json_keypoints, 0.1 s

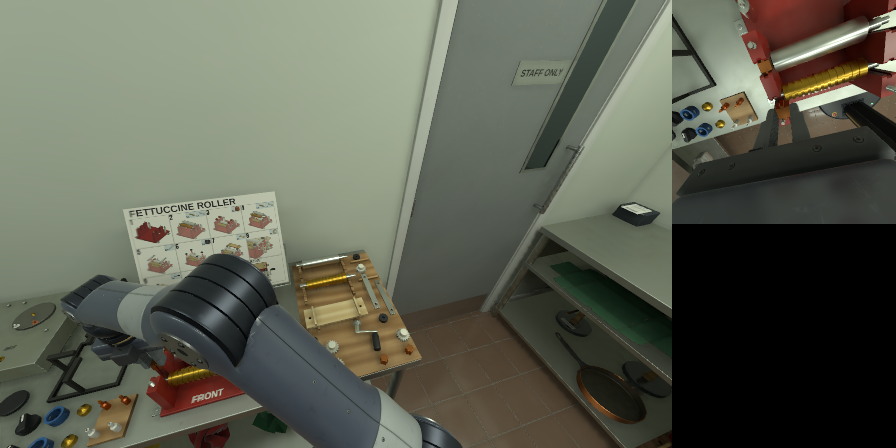R 384 471 166, -1 -1 -100, -3 -100 1, 19. Base. Camera 26 134 748, 78 -20 -59, -25 -97 0
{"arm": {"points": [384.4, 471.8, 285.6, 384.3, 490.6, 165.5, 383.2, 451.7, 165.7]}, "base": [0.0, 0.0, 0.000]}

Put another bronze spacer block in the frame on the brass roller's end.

{"arm": {"points": [383.5, 482.8, 275.6, 382.9, 497.6, 155.7, 383.1, 468.4, 155.6]}, "base": [0.1, 0.1, 0.000]}
